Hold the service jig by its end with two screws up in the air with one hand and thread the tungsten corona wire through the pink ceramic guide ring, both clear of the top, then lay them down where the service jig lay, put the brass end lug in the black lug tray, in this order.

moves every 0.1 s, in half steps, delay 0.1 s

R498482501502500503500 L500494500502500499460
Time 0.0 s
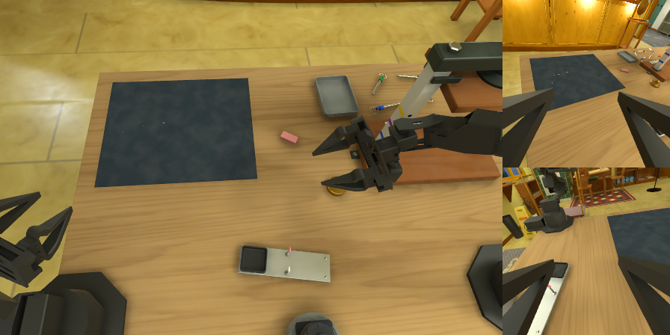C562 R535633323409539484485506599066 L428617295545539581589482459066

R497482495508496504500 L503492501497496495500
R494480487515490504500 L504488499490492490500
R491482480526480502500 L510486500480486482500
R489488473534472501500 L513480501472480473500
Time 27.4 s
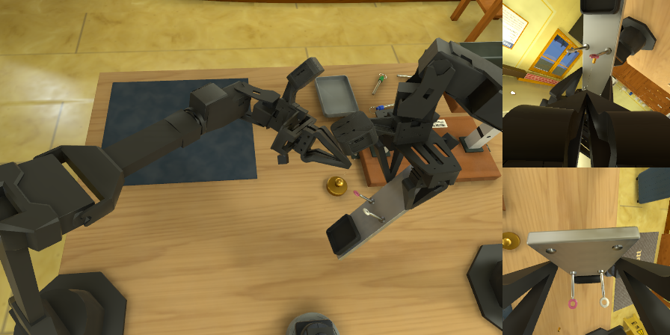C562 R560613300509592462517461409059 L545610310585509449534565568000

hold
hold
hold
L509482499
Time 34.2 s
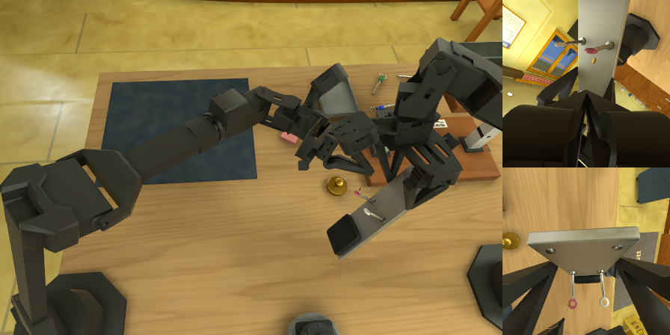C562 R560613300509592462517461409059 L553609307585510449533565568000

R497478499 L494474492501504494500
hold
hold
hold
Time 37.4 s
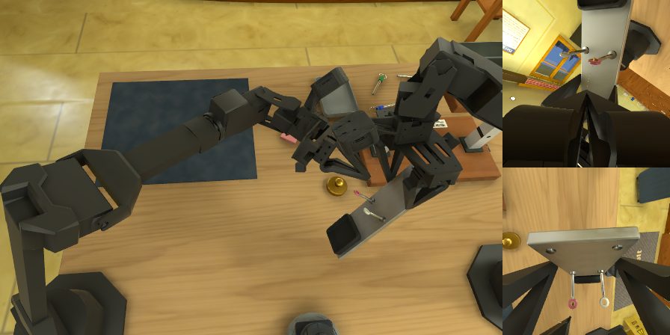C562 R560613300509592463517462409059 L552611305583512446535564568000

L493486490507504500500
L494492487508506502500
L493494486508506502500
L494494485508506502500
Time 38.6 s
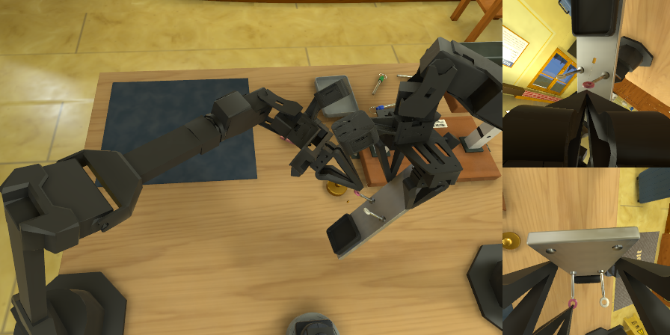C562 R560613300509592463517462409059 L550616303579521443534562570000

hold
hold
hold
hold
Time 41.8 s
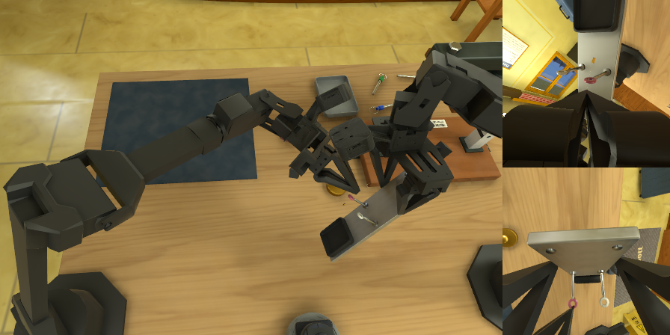C562 R559618300504593463518463409059 L550619303577525441532564570000

R501504497502504521500 L497506499503504508500
R499506496502502521500 L497508499505504507500
R499504496502502521500 L499510498503502508500
R497504495502502521500 L499510498503502508500
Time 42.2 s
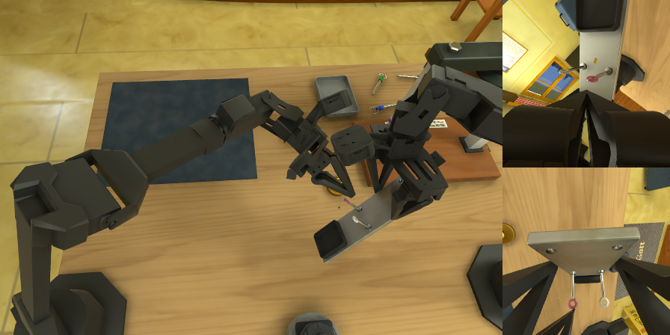C562 R558623300497593463518464408059 L549623303574530440529566569000

R497506495502502521500 L499510498503502508500
R497506495502502521500 L499510498503504508500
R496504498504502519500 L499508498502504506500
R496500498504502519500 L499506498503504505500
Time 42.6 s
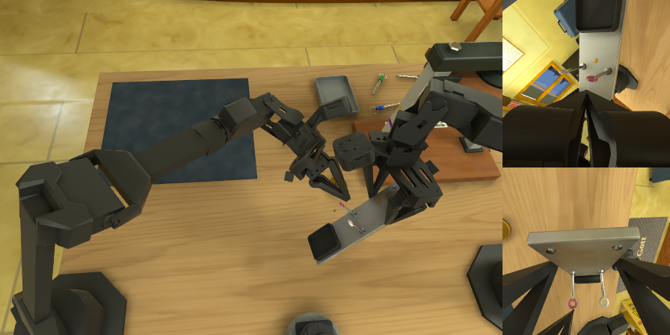C562 R558629299491592463520465408059 L548628303572535440525568569000

R496496498502502518500 L501502497502504503500
R496492498502502518500 L502498499502502503500
R496486498 L503494498
R496482498 L503490498
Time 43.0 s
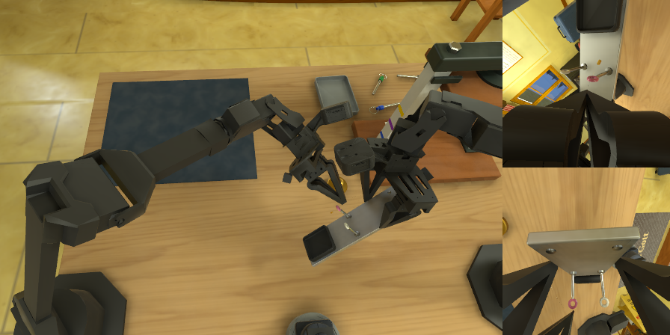C562 R557633299486592464520467408059 L548631303569538439523569569000

R496478498 L503488498503502498500
hold
hold
hold
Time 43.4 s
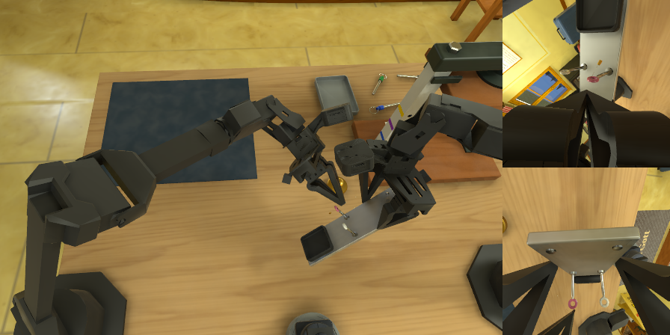C562 R557633299485592464520467408059 L548632303569539439522569569000

hold
hold
hold
hold
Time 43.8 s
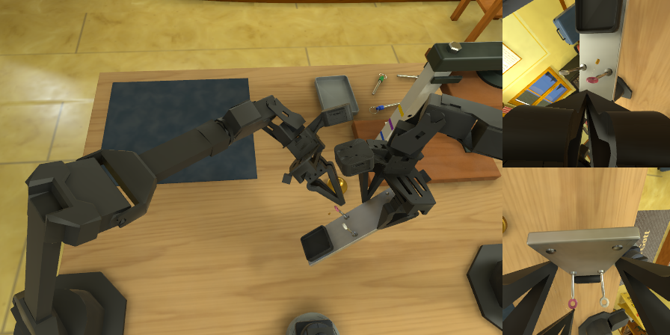C562 R557633299485592464520467408059 L548632303569539439522569569000

hold
hold
hold
hold
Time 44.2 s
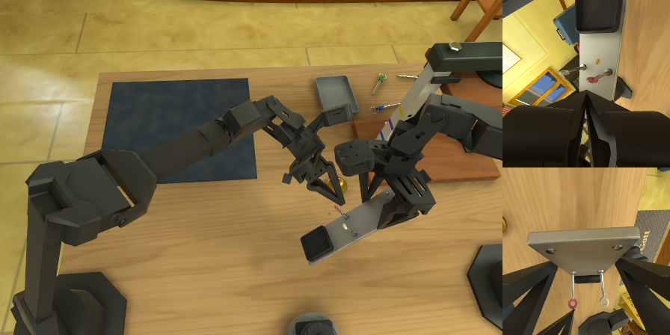C562 R557633299485592464520467408059 L548632303569539439522569569000

hold
hold
hold
hold
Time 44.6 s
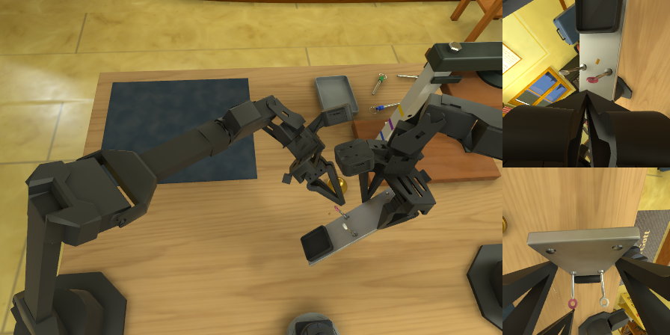C562 R557633299485592464520467408059 L548632303569539439522569569000

hold
hold
hold
hold
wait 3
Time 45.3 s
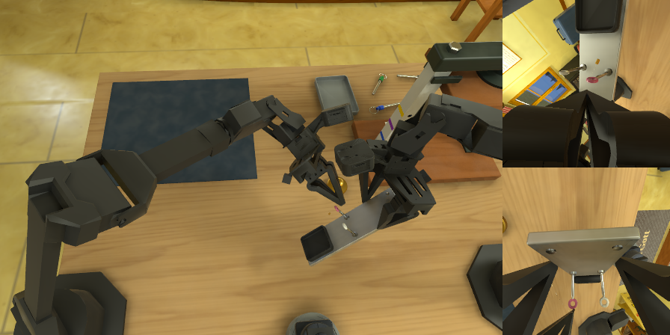C562 R557633299485592464520467408059 L548632303569539439522569569000

hold
hold
hold
hold
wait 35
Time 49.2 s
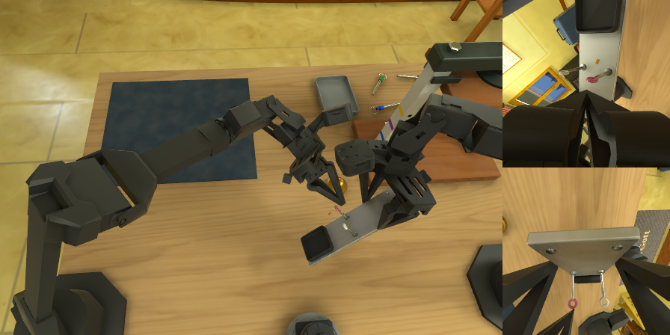C562 R557633299485592464520467408059 L548632303568539439522569569000

hold
hold
hold
hold
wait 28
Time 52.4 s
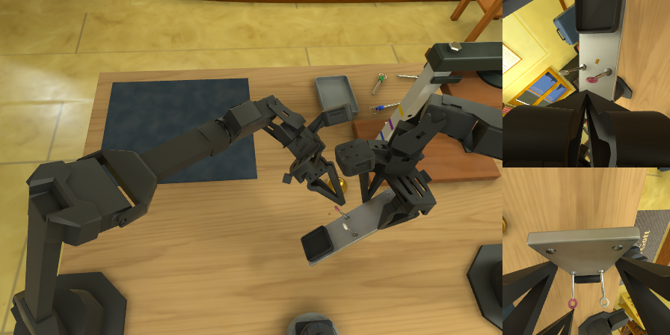C562 R557633299485592464520467408059 L548632303568539439522569569000

hold
hold
hold
hold
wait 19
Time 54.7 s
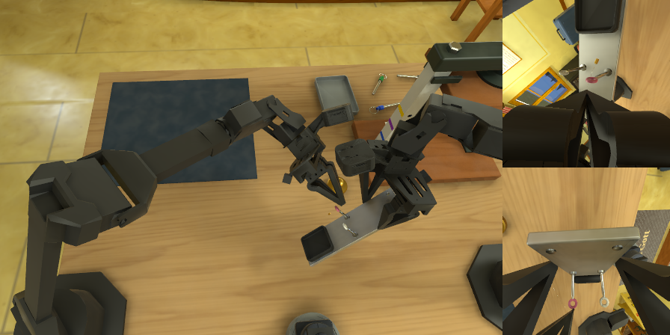C562 R557633299485592464520467408059 L548632303568539439522569569000

hold
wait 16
L502482499
hold
hold
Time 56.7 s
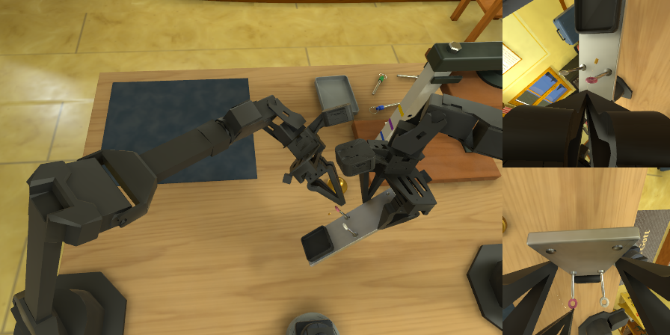C562 R557633299485592464520467408059 L548632303568539439522569569000

hold
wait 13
R497478495502500511500 L501484497501500497500
R495480493 L499488496502502499500
R494484492503500512500 L497492495501502502500
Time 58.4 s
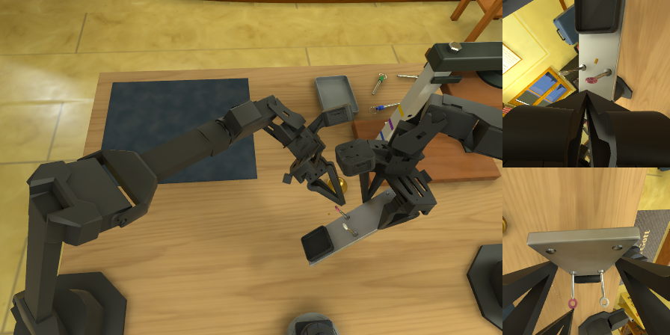C562 R557633299484592464520467408059 L548632303568539439522569569000

R492486491505500514500 L497496495502502503500
R489488488504500517500 L497500495503504505500
R487492487505502518500 L495504493505504507500
R484496487505502521500 L494508492503504508500
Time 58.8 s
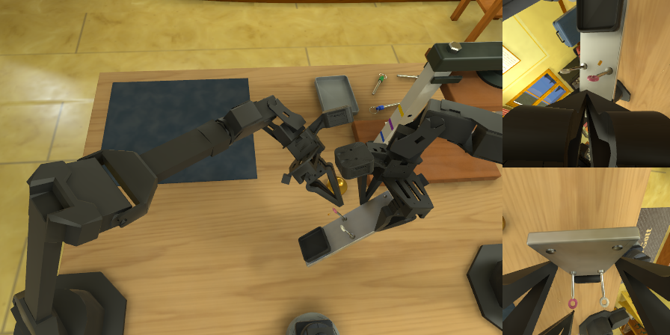C562 R556636299481592465520469407059 L547634302566542438520569569000

R481500486505504521500 L496510491504504509500
R482504488506504523500 L494514492505506511500
R482506488506504523500 L494516492505506511500
R482506491507504524500 L494514492505506511500
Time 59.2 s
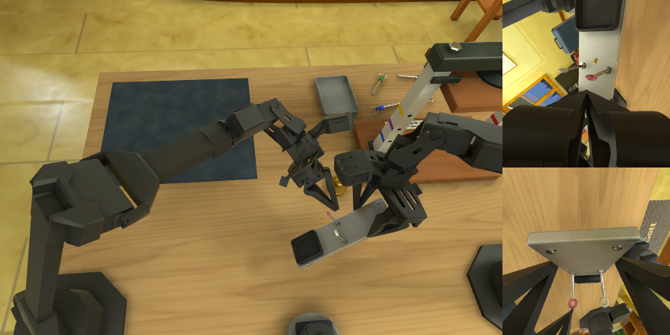C562 R554640297474591467520472406059 L545638301562548438516570570000

R482506491505504525500 L494512495505506511500
R480506492505504525500 L495512496506506513500
R480508492507504524500 L495512496508506512500
R478516493506504523500 L495510496508506512500
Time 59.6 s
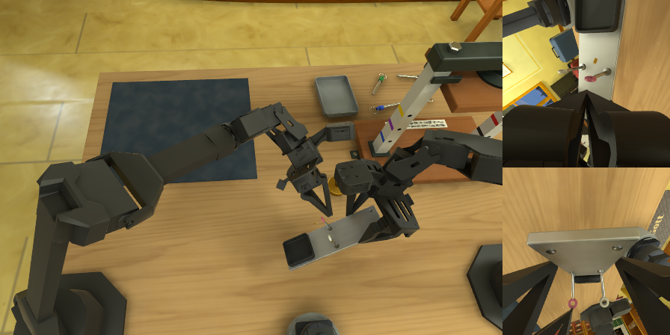C562 R551646296466589470521476405059 L544642301555554437512570571000

R478522493505504521500 L493510497508506512500
R477522494505504521500 L492510498508504512500
R478522496505504518500 L492512498508504512500
R477524499505504518500 L493512500508504512500
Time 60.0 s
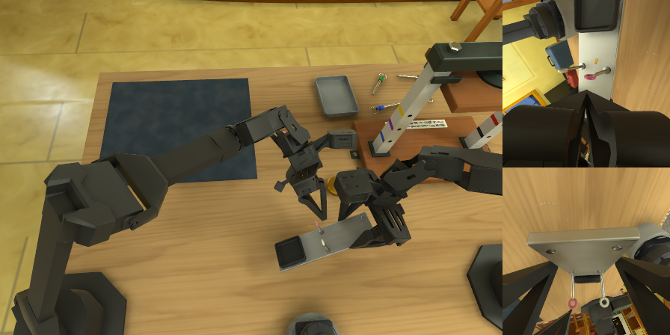C562 R549652296457586473521480404059 L542647300549561438508568573000

R477524499505504518500 L493514500506504513500
R476524500506506520500 L493514500506504513500
R476524500506506520500 L493512500508504512500
R476522500505504518500 L493510500508504512500
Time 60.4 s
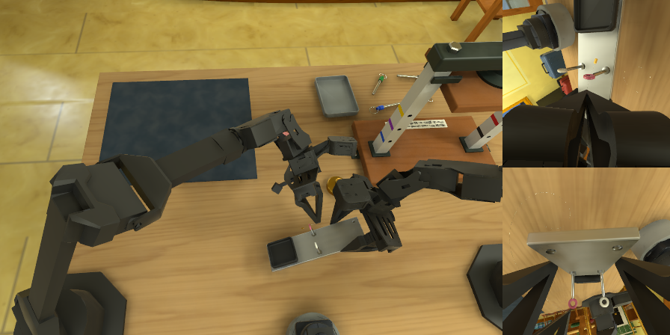C562 R546657296449583476521485403059 L540651300542567439503567574000

R478518500504504517500 L496508501507504510500
R481514504503504515500 L496506501506504508500
R483510504502504513500 L497504499506504505500
R487506502502504511500 L498498501505502504500
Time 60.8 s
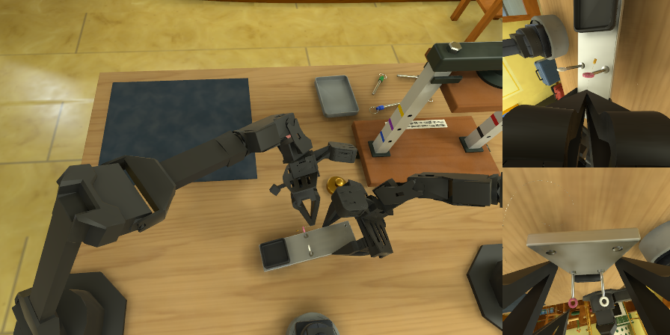C562 R543662296443579479521490403060 L538655300536571440499565576000

R489500502 L501494502
hold
R493492500501502504500
hold
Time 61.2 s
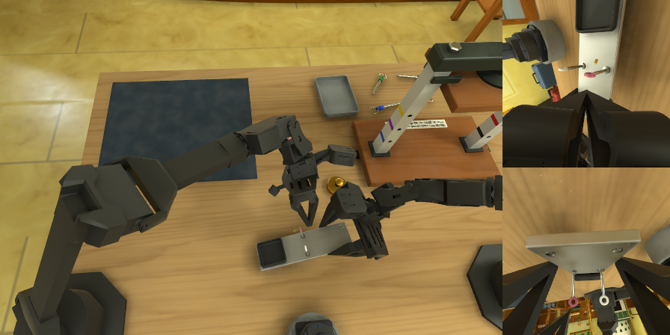C562 R542663296440578480520491403060 L537656300534573441498564577000

hold
hold
hold
R495492496 L503482498503502498500
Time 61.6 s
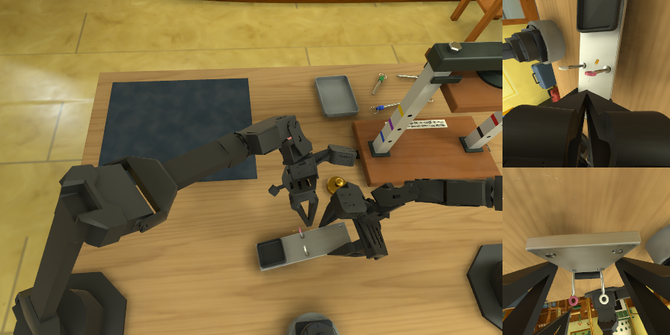C562 R542663296440578481520491402060 L537656300534573441498564577000

R494494495502502503500 L501480494505502497500
R492496491503504505500 L499480491505504497500
R488496489505504507500 L495482486506504498500
R485496486505506507500 L493482483508506497500
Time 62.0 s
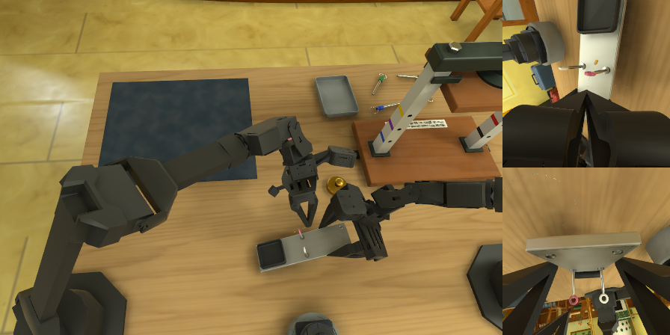C562 R542664295440578482519492402059 L537657300533574441498563577000

R484498484506506508500 L491480480509506499500
R480502482504508509500 L489476476509508499500
R479504480505508511500 L486474476508510502500
R478506481505510511500 L489474476509510503500
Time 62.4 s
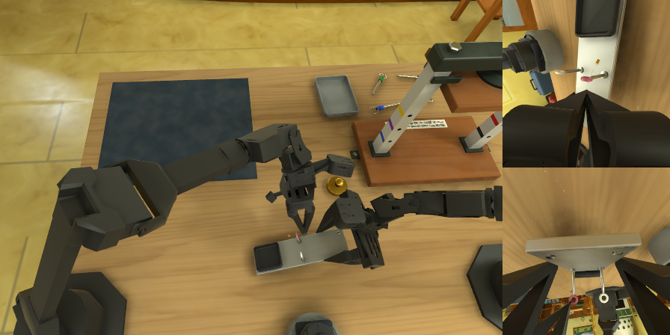C562 R540665293437576486517495402059 L534660296528576441498562578000

R479508483505510511500 L491474480509510503500
R482510484505510511500 L493480483508510504500
R485512486504510509500 L497488488508508504500
R488512489501510509500 L499490491508506504500
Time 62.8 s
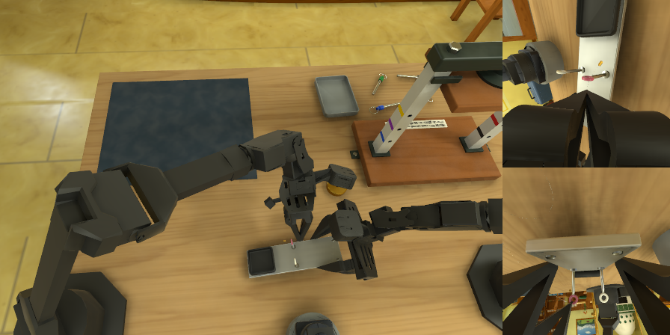C562 R537668290432573491514501401059 L532661293520579442498560580000

R490514490500510507500 L501490494506506505500
R493514490497508507500 L502490496505506504500
R494512492497508507500 L505492497503504505500
R494512492496506508500 L504498499503504505500
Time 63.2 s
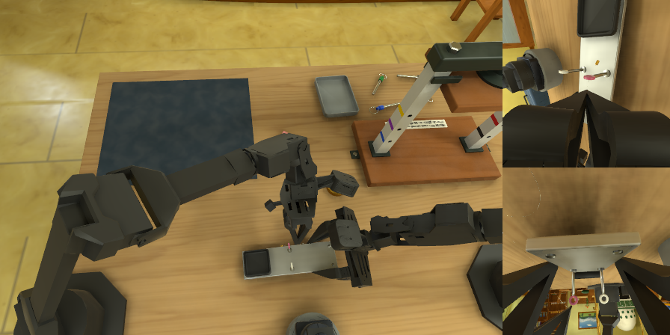C562 R536670289429570494511503401060 L531662292515581443498558582000

R494512495496506508500 L504498499505504507500
R494514495497506509500 L506500498505504507500
R493514497497506509500 L506502498503504508500
R493514497498506511500 L506504498503504508500
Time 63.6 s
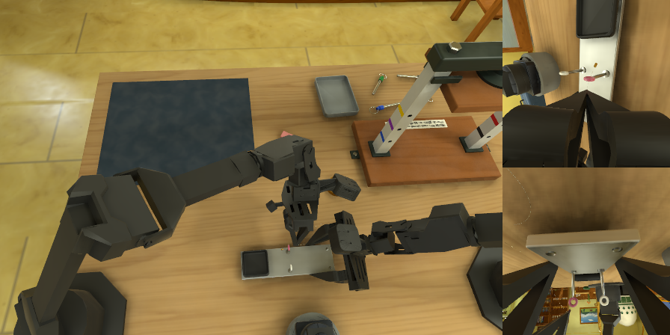C562 R535673288427568496510504401060 L531664292510582444496556583000

R493512497498506508500 L507504500503504508500
R493508500498506508500 L507500500
R496506501 L507498500502502503500
R497500502499504506500
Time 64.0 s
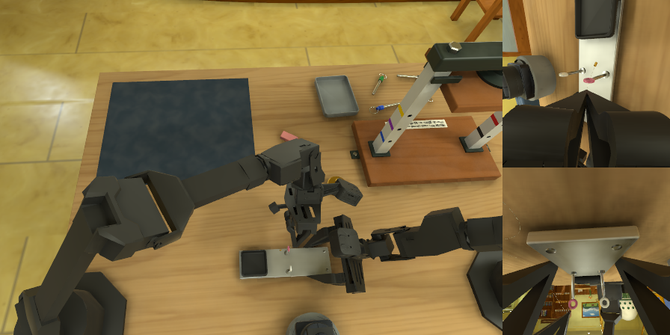C562 R535676288424565497507505400060 L531667292504583445494556583000

L507490500502502499500
hold
L507488500
R498498501501500502510
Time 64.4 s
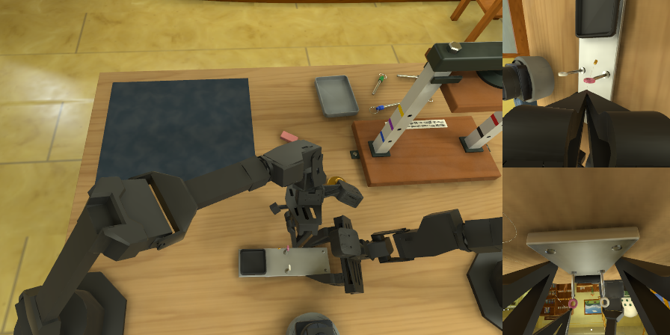C562 R534676288423564498506504400059 L531667292503583445493555583000

R496494501
R496488501501500504500
R497482499
R504474499
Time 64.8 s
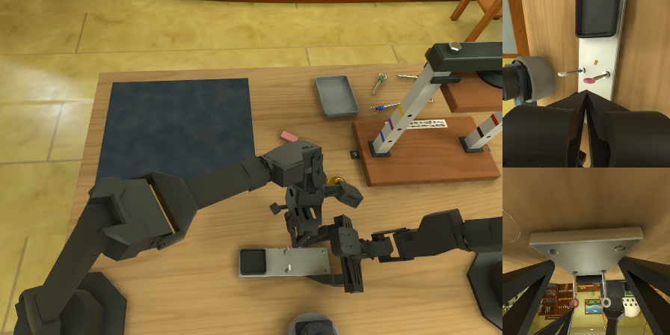C562 R534676289423564499505505400066 L531667291503583445493555583000

R514460500
R523446501502500503500
R532434505
R545432506503500501500
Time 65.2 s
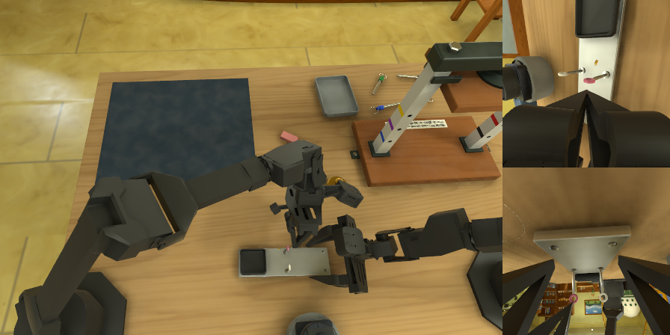C562 R537673288423564498505504400066 L531667292503583445493555583000

R559430505503500498500 L506480501505498497500
R572432506504500495500 L504476502508494494500
R578438505505498494500 L505474504512488497500
R578444507507496493500 L505468504515484494500
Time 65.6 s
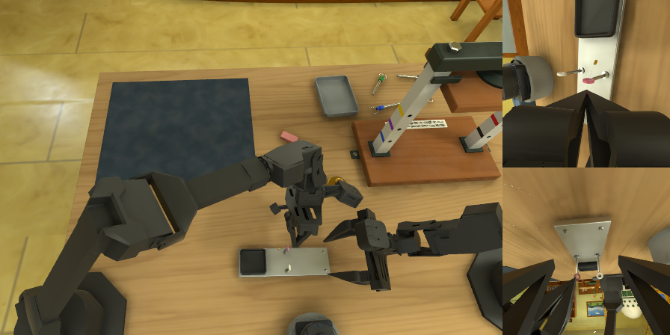C562 R547664288425567499503501400066 L531669292503584446491554583000

R569452506 L507462503521480495500
R559458505511494495500 L507462503524478496500
R547466504 L508462504527476496500
R533472502508494497500 L508462504527474496500
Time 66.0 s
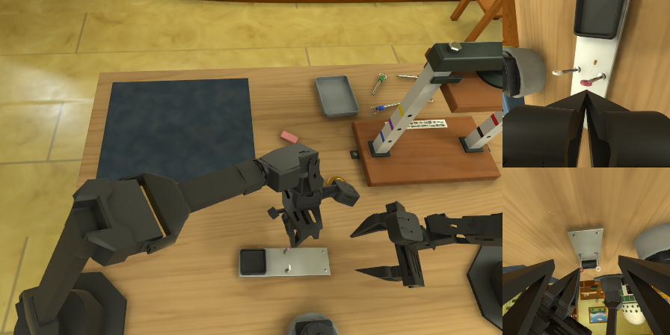C562 R558658289428570499502501400066 L531668292507589455479546586000

R521480503 L506464505527472496500
L506464505528472495500
L505464504528472495500
L505464504528474495500
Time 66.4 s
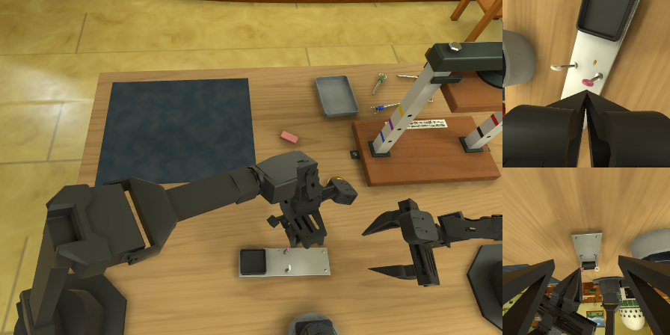C562 R561656289430571499505504400066 L531668293510594468464533587000

L507464503528474498500
L508466504528474498500
L507466503527474496500
L507464503525476495500
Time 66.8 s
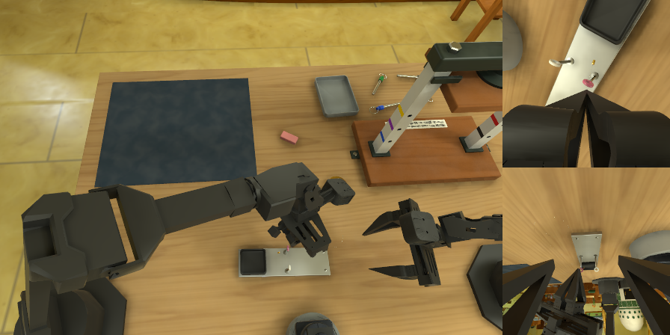C562 R561656289430571499506505400066 L531667293511598483449520584000

L507464503523480494500
L507464503518484495500
L507466503515488494500
L507468503513490494500
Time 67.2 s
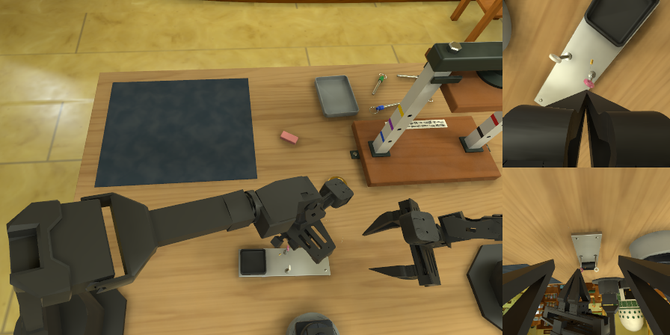C562 R561656289430571499506505400066 L531667293511599495439511578000

L506468501
hold
hold
hold
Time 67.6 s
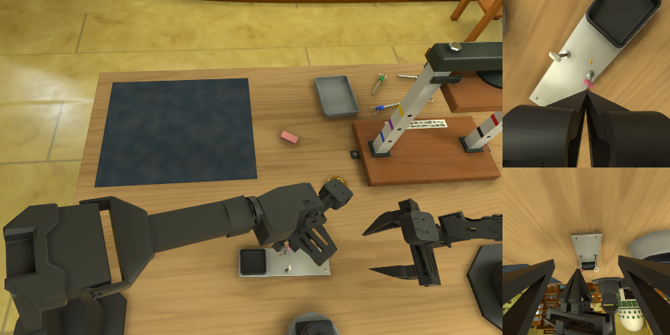C562 R562656289430571499506505400066 L531667293510599499436508576000

hold
hold
hold
hold
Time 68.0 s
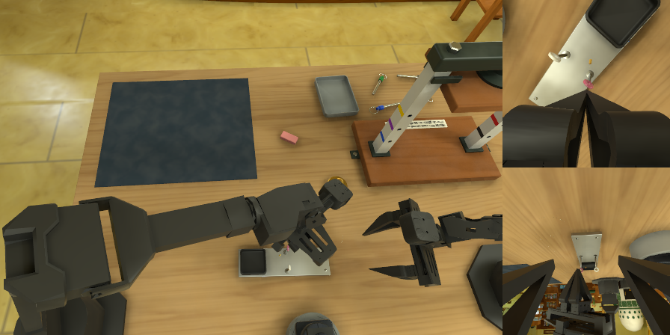C562 R562656289430571499506505400066 L531667293510599499436508576000

hold
hold
hold
hold
